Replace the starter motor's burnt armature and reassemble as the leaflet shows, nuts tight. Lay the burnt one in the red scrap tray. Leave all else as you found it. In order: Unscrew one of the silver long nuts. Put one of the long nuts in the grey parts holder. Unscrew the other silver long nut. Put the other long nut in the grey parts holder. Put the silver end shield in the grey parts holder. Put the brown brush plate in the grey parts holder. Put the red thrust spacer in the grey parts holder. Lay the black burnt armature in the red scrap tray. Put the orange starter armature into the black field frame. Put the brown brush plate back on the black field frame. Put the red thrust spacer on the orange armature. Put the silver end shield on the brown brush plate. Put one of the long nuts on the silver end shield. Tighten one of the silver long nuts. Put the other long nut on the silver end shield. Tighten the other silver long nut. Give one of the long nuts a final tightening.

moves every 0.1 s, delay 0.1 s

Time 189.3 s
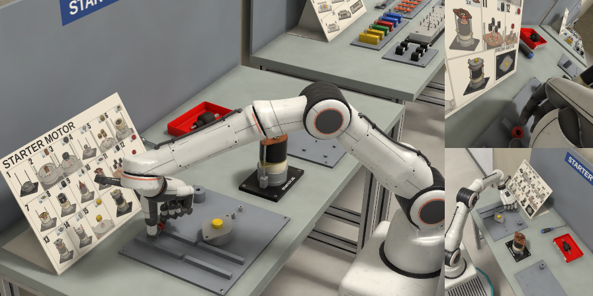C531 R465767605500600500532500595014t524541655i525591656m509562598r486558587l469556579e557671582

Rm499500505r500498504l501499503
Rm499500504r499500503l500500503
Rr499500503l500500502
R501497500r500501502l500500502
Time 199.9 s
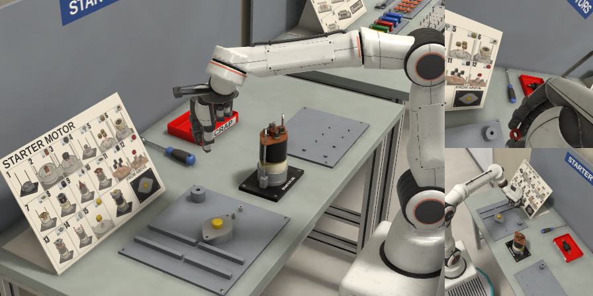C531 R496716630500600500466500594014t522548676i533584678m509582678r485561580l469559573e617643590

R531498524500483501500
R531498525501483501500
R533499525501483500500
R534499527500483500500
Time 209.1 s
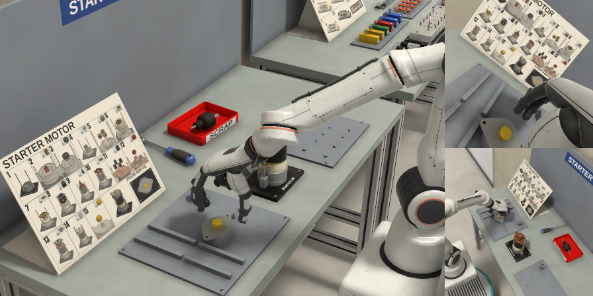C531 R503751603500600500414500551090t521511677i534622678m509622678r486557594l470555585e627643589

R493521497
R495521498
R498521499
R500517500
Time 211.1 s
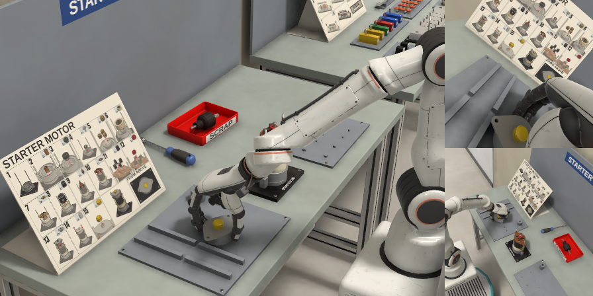C531 R500764602500600500414500551071t521519677i534611678m509611678r486557593l470555584e618643589

Ri499493499r500500496l501501496
Rt501516498i499492499m500491498r500500496l501501496
Ri499491499r500500496l501501496
Rr500501496
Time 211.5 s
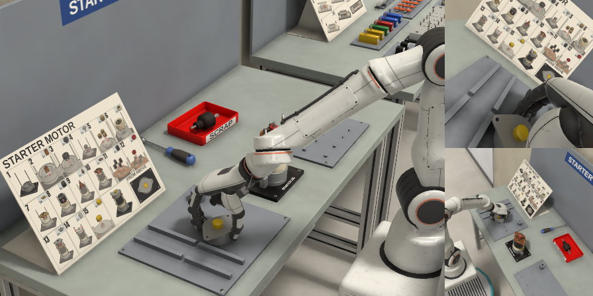C531 R500764602500600501414500551069t522521676i533611678m509611678r486557588l470557579e618643589

Rr500501496l500501497
Rt500516498r500501496l500501497
R501497500
R501488500r499501497l500501497
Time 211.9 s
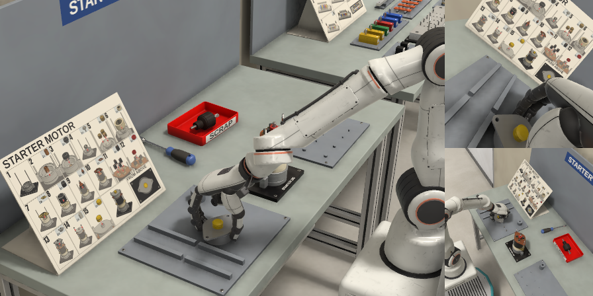C531 R500764602500600501414500551069t521520676i534610678m509611678r486558583l470558575e618643589

R500476501
R501463501r499502498l500501498
R501453501
R502447503
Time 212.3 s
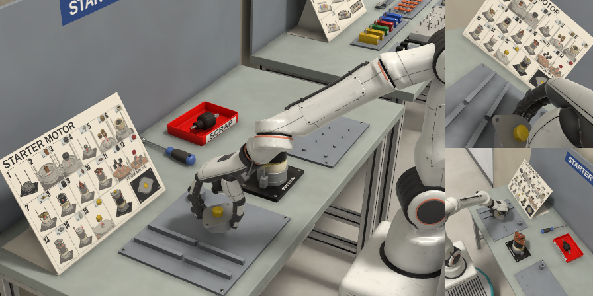C531 R500749602500600500414500551069t521520676i534610678m509611678r486560580l469559573e626643589

R504446506r500502499
R507448512
R510450517
R514456524
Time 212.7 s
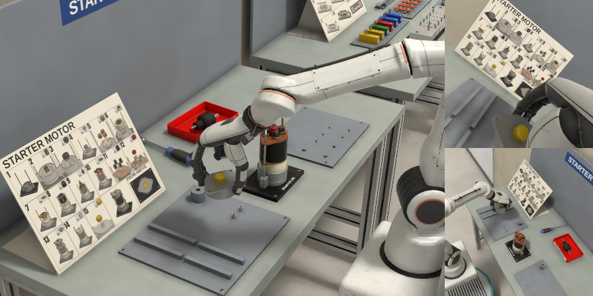C531 R503726606500600500414500551069t521520676i534610678m509611678r486561580l469559572e636644588

R518462531
R522470538
R525477542
R527486544
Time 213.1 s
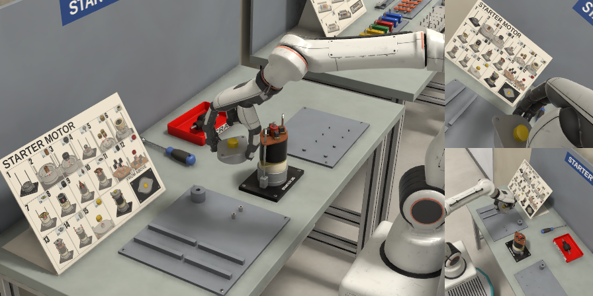C531 R511714619500600500414500551069t521520676i534610678m509611678r486561580l469559572e642645585

R527492545
R528497547
R528499547
R528500547501501499500
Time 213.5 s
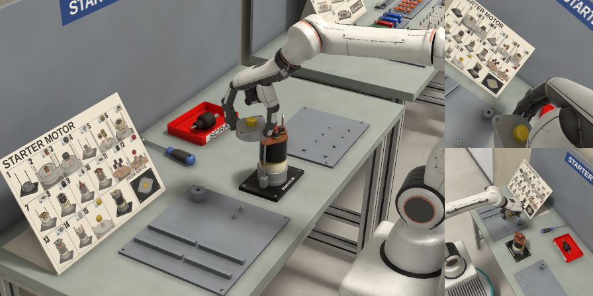C531 R524711641499600499414500550069t521520676i534610678m509611678r486561580l469559572e643646576

R527500545
R523500537
R519500531
R517499528
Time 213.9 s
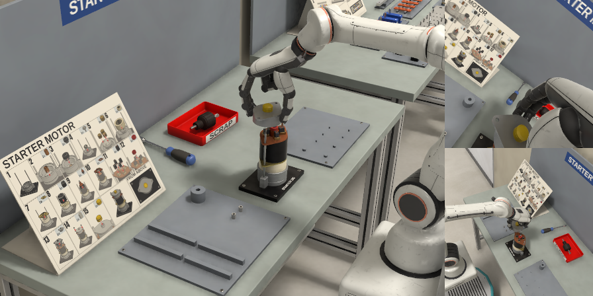C531 R533711657500600499414500551069t521520676i534610678m509611678r486561580l469559572e639646573

R515501526
R509506515
R503511505
hold
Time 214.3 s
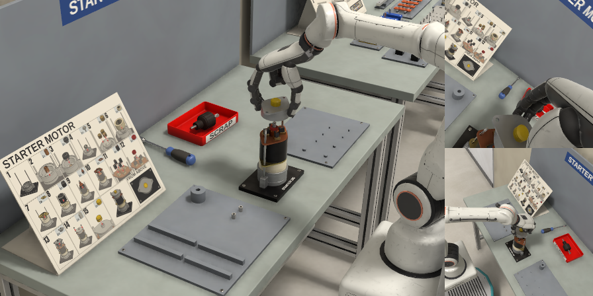C531 R538713665500600500414500551069t521520676i534610678m509611678r486561580l469559572e634645573

R500502499
hold
hold
R500505500500501500500
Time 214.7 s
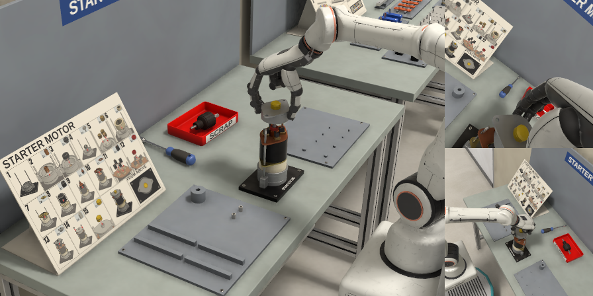C531 R538714665500600500414500551069t521520676i534610678m509611678r486561580l469559572e635645573

R500512499500502500500
R500514499
R501512500
R501507501
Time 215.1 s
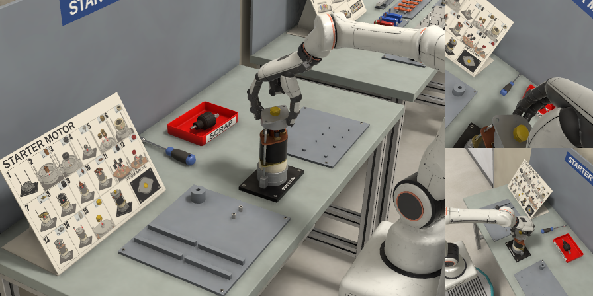C531 R538720665500600500415500553069t521520676i534610678m509611678r486561580l469559572e635645573

hold
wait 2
R500500500
R500503500
R500505500
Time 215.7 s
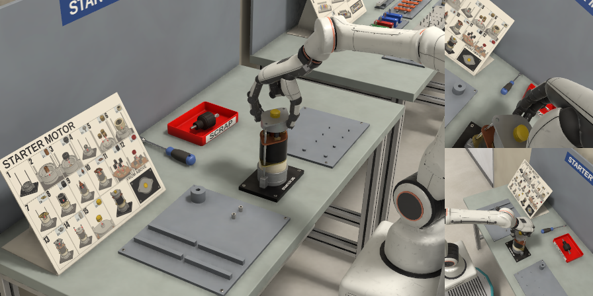C531 R538721665500600500415500553069t521520676i534610678m509611678r486561580l469559572e635645574

R500505500
R501504500
R501504500
R500505500
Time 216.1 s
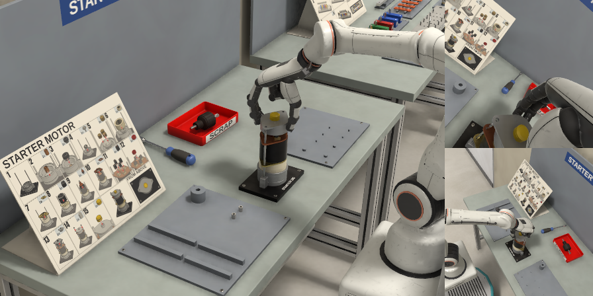C531 R538723665500600500415500552069t521520676i534610678m509611678r486561580l469559572e634645574

R500505500
R501505500
R501504500
R500504500
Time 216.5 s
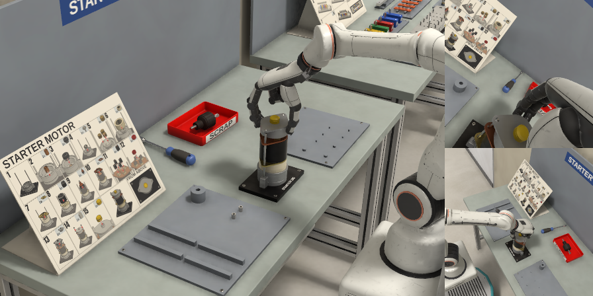C531 R538726665500600500415500553069t521520676i534610678m509611678r486561580l469559572e634645574

R500505500
R501504500
hold
R500499500
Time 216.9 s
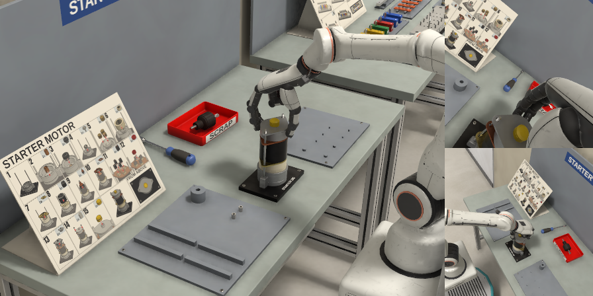C531 R538727665500600500415500553069t521520676i534610678m509611677r486561580l469559572e634645574

R500499500
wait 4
R501500500t501511499i500495499m499494499
Rt500503500i500498500m500498500
Rt500499500i500501500m500501500
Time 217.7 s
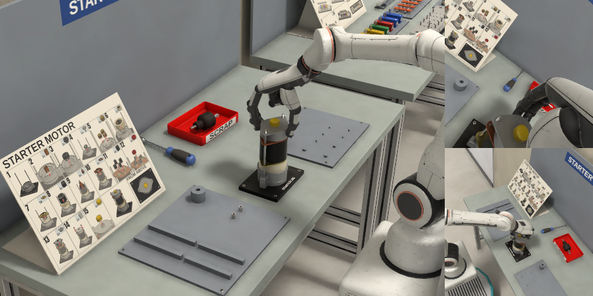C531 R538727665500600500415500553071t521519677i534611678m509612678r486561580l469559572e634645574

Rt500499500i500501500m500501500
Rt500498500i500502500m500502500
Rt500498500i500502500m500502500
Rt500494500i500507500m500507500r500499502l500499502
R500499500t500493500i500509500m500509500r500496505l500499504
Rm500507500r500498504l500498504
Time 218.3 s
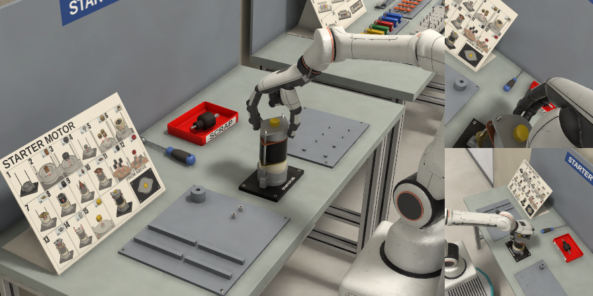C531 R538727665500600500415500553084t521513677i534618678m509619678r486560582l469558574e634645574

Rr500498508l501498508
Rr500499507l501499505
Rr500499506l501500504
Rr500500503l501500502
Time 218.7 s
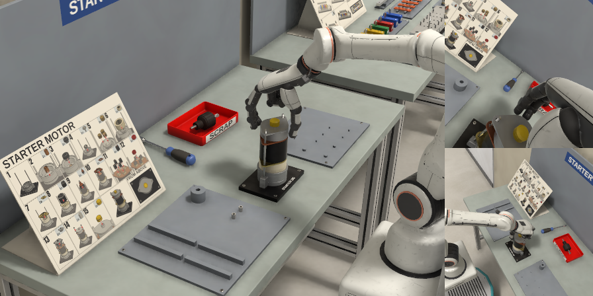C531 R538727665500600500415500553090t521511677i534621678m509622678r486557590l469556581e634645574

Rr500500503l501499503
Rl500500502
Rl500500502
Rr500500501
R501498500
R501492500
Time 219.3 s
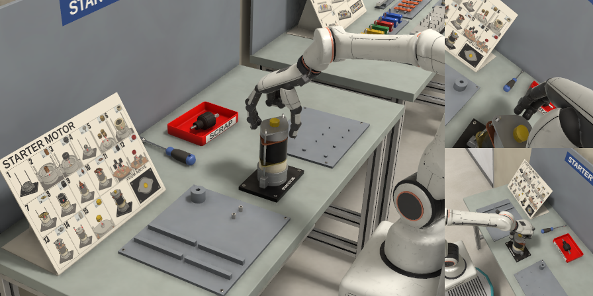C531 R538727665500600500415500553090t521510677i534621678m509622678r486557594l469556584e634645574

R500485500
R500479500
R500476500
R500479500
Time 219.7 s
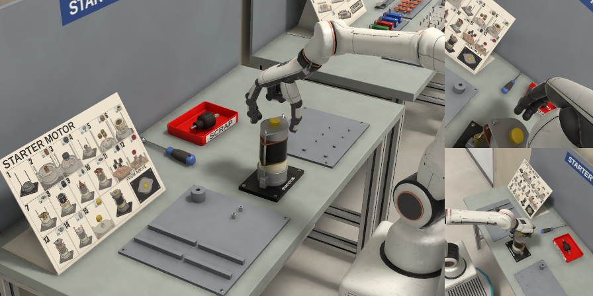C531 R538720665500600500415500553090t521510677i534621678m509622678r486557594l469556584e635645573

R500485500
R501492500
hold
hold
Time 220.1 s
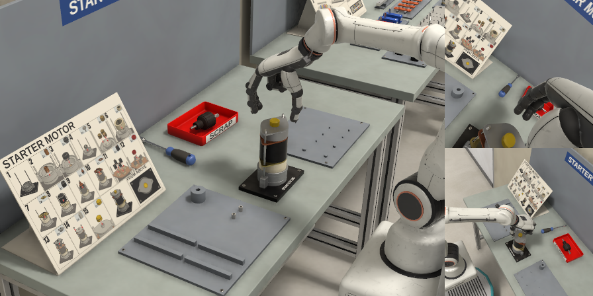C531 R538715665500600500415500553090t521510677i534621678m509622678r486557594l469556584e635645573

hold
Rt500499500i499502500m500498500
Rt500493501i496510501m499481494
Rt500484501i492518501m498457472
Rt501480500i492522499m499445441
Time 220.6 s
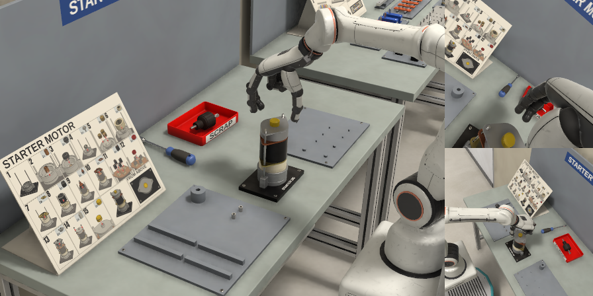C531 R538715665500600500415500553092t521506677i532628679m508610674r486557594l469556584e635645573

Rt501481498i492513498m501462438
Ri495508498
Rm501498486
Rm500500496
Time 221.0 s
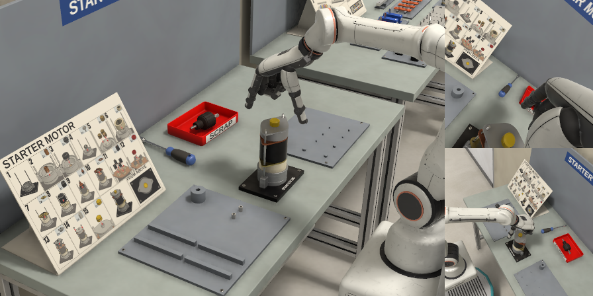C531 R538715665500600500415500553099t522485675i522647677m509562608r486557594l469556584e635645573

Rm500500498
Rt500503501i500499500
R500495500t499511501i499494501
R500487500t499517501i499489501
